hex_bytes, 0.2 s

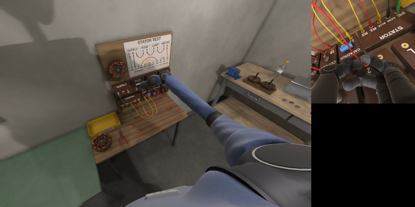R -115 650 831, -35 71 61, -93 -36 -11, 0, tips 0 -13 167, 15 3 172, -15 -25 120. Base. Head -20 45. Camera 931, 0 71 70, 100 0 0

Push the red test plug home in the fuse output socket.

8027FD81A800800800FFF8008517C88007CA7E2800800800800800800800800
